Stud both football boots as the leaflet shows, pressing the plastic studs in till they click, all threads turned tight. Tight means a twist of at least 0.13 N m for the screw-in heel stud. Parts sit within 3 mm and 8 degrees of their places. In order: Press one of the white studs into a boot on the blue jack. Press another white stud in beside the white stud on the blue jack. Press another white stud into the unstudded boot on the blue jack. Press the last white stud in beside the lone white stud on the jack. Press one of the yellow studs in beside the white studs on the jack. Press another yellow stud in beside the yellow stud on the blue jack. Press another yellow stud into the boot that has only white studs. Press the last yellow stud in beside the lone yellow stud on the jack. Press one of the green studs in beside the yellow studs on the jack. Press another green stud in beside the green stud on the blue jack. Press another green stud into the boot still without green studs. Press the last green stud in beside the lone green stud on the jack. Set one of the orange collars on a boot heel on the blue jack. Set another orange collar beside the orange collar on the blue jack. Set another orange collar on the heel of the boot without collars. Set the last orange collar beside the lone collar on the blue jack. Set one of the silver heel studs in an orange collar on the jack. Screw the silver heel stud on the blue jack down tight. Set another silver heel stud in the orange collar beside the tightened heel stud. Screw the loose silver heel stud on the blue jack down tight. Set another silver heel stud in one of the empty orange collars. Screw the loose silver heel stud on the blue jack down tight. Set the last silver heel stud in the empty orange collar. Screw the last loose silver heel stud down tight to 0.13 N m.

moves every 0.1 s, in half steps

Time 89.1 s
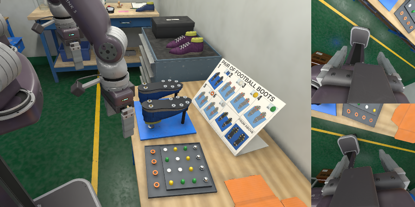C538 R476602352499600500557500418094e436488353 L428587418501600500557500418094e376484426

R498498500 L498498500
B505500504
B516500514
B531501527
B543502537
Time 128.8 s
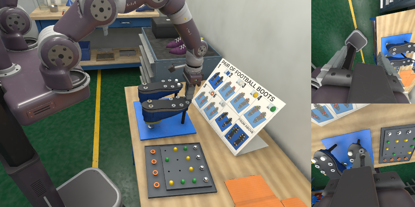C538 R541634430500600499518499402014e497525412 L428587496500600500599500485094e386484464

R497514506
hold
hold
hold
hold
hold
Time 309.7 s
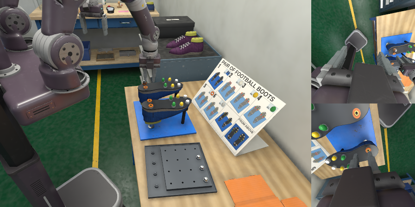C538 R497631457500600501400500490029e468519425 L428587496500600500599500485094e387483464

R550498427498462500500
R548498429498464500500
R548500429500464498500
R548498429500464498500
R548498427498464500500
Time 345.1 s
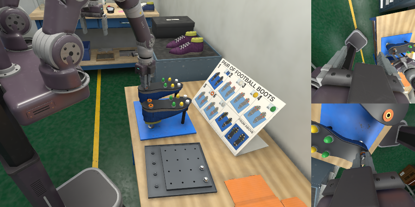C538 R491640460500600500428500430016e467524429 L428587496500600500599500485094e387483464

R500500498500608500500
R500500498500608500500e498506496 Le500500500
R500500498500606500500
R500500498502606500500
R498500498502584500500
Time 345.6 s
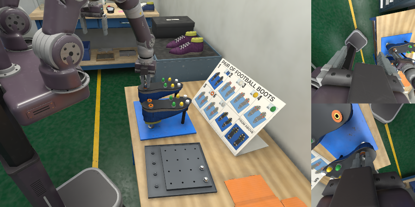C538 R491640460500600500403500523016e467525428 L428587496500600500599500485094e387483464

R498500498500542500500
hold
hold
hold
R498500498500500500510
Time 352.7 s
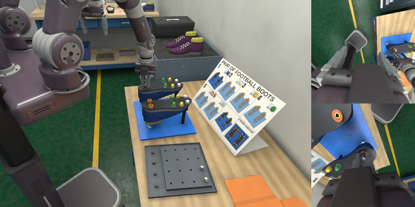C538 R491640460499600500401499514016e468525429 L428587496500600500599500485094e387483464

hold
R500500498500504498500
hold
hold
hold
R500500498500502500513
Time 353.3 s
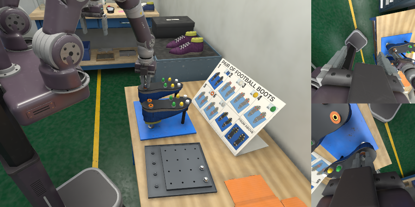C538 R491640460500600500401500517016e467524429 L428587496500600500599500485094e387483464

hold
hold
hold
R496490498
R496478498
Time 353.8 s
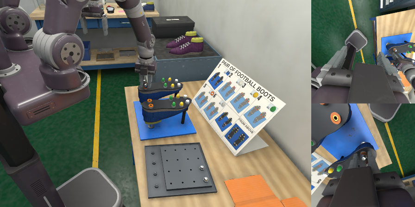C538 R491640459500600500402500518029e467524429 L428587496500600500599500485094e387483464

R505466490500494500500
R515456475500488500500
R527460457500478500500
R538480440500470500500
R545494430500464500500
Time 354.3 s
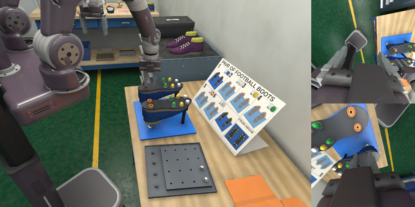C538 R498631449500600500400500499029e469517421 L428587496500600500599500485094e387483464

R546498428498462500500
R546498426498462498500
R546498428498462498500
R546498428498462498500
R546498428498462500500e522506458 Le500500502
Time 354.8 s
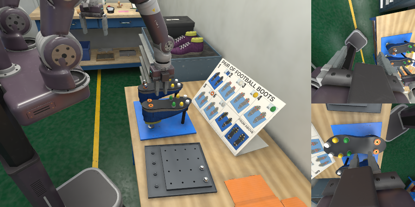C538 R510631430500600500407500464029e476516411 L428587496500600500599500485094e387483464

R548498427500462500500
R546498428500464498500
R546500428498462498500
R545504430498462498500
R543512432498462500500
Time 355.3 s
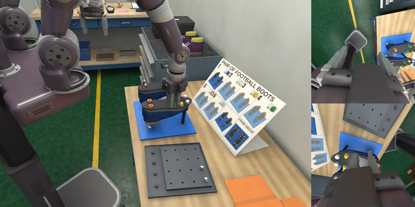C538 R523631411500600501424500434029e482517400 L428587496500600500599500485094e387483464

R543522432498462498500
R541532436498464498500
R539540438498464498500
R538544440498462498500
R538546442498462498500
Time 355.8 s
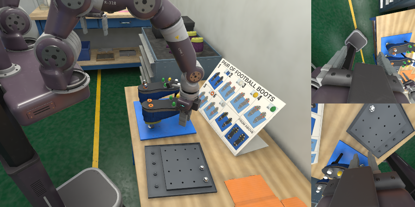C538 R533642394500600500451500413029e491526391 L428587496500600500599500485094e387483464

R536546441498462498500
R538546440500462498500
R538546440500462498500
R538546440498462498500
R536546441498462498500
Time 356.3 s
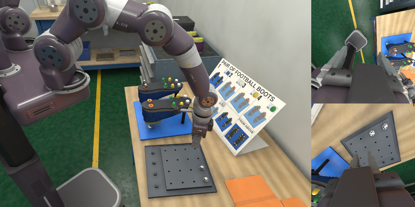C538 R544654378500600501484501401029e500540381 L428587496500600500599500485094e387483464

R536546441498462498500
R534550447498466498500
R529560455498472498500
R517558468498480498500
R508544485
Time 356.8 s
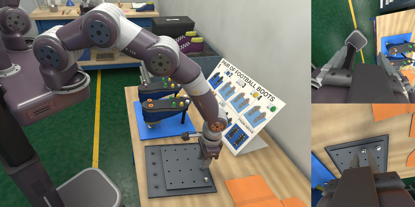C538 R551669367500600500510500400029e505558374 L428587496500600500599500485094e387483464

R502526496
hold
R496500500500500500500
R496498500
hold
hold
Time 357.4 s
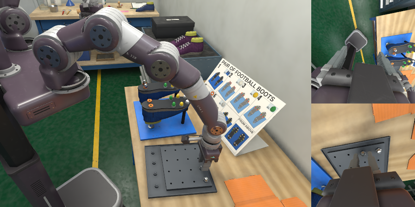C538 R551672367500600500510500401029e505562373 L428587496500600500599500485094e387483464

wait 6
R496496502
hold
hold
R498498500
hold
hold
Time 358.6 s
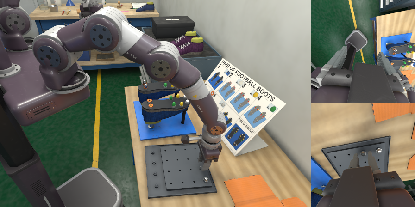C538 R551672367500600500510500401029e505562374 L428587496500600500599500485094e387483464

hold
hold
R498508500
R498520500
R498526502
R498522500
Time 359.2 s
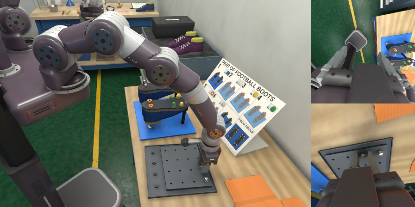C538 R551676367499600500510500401029e505566374 L428587496500600500599500485094e387483464

R496512500
R498502500
hold
hold
R498498500500500498471
hold
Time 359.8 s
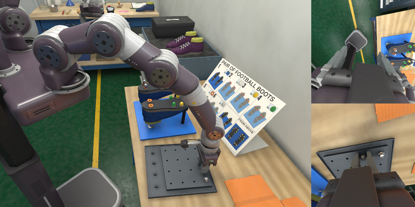C538 R551678367500600500510500401016e505567374 L428587496500600500599500485094e387483464

hold
hold
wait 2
R496484500
R496468502500498500500
R493444505500494500500
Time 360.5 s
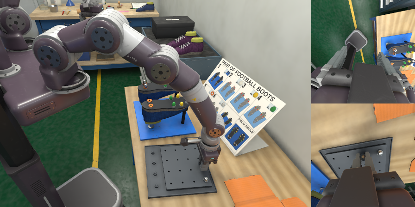C538 R551675367501600500511500401016e505564374 L428587496500600500599500485094e387483464

R487428513500488500500
R478436522500476502500
R471454529500468502500
R468464535500464502500
R468466535500462502500
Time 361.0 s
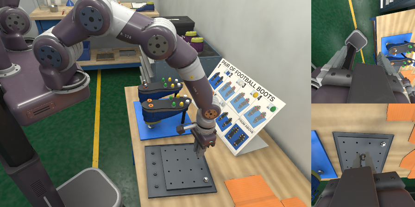C538 R545659374500600500536500407016e502548377 L428587496500600500599500485094e387483464

R468466535500462500500
R466468533500464500500
R466468535502464500500
R468466535502464502500
R470466533500464502500
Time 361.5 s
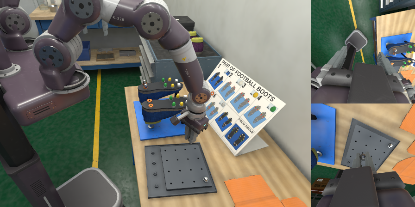C538 R537651383500600500566500425016e498537383 L428587496500600501599500485094e387483464

R468466533500464500500
R468466535500464500500
R466468533500464502500
R468466533500464500500
R468466535500464500500
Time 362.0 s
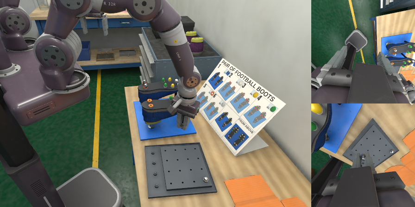C538 R529642393501600500587499451016e492527389 L428587496500600500599500485094e387483464

R468466535500464500500e472472517
R468468535502464502500e472472517
R468468533502464502500e472474515
R470466533500464500500
R466468533500464500500
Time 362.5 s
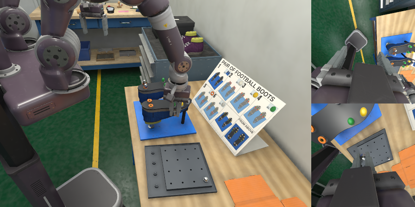C538 R522634402501600500599499483016e484519394 L428587496500600500599500485094e387483464

R466470535500464500500
R466476537500464502500
R466484537500464502500
R466490539502462500500
R464494540502464500500
